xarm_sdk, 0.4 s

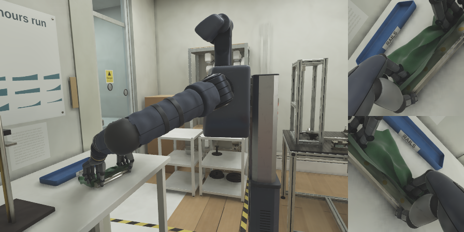R 515 20 16, 0 0 -100, 100 -3 0, 19, tips 18 27 125, 23 64 126, 4 58 126, -13 54 121, -28 56 109. L 564 174 17, 0 0 -100, -83 55 0, 18, tips 18 -24 125, 23 -60 127, 4 -55 127, -13 -50 122, -28 -51 109. Base. Camera 1 976 421, 26 -95 -14, -97 -26 -4
right.set_servo_cartesian([515.4, 19.6, 16.4, 179.9, -0.1, 88.3])
right.set_gripper_position(165)
right.move_thumb(17.6, 27.2, 124.5)
right.move_index(23.1, 63.7, 125.9)
right.move_middle(3.6, 58.0, 125.5)
right.move_ring(-12.5, 53.9, 121.2)
right.move_little(-28.0, 56.4, 109.5)
left.set_servo_cartesian([564.5, 173.5, 16.7, -180.0, 0.1, -123.5])
left.set_gripper_position(162)
left.move_thumb(17.9, -24.3, 124.9)
left.move_index(22.5, -60.1, 126.9)
left.move_middle(4.0, -55.2, 126.5)
left.move_ring(-12.9, -50.4, 122.3)
left.move_little(-27.7, -50.6, 108.8)
base.move(0.0, 0.0, 0.0)

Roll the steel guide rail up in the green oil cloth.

right.set_servo_cartesian([515.7, 20.9, 15.5, 180.0, -0.2, 88.5])
right.set_gripper_position(34)
right.move_thumb(20.9, 71.5, 103.2)
right.move_index(20.0, 38.2, 115.8)
right.move_middle(4.8, 43.5, 119.5)
right.move_ring(-12.6, 50.7, 121.3)
right.move_little(-27.1, 52.6, 109.5)
left.set_servo_cartesian([563.9, 172.6, 16.3, -180.0, 0.0, -123.6])
left.set_gripper_position(31)
left.move_thumb(20.9, -70.6, 103.8)
left.move_index(18.8, -31.7, 113.9)
left.move_middle(4.8, -38.1, 118.7)
left.move_ring(-12.7, -47.6, 121.6)
left.move_little(-27.7, -50.0, 109.0)
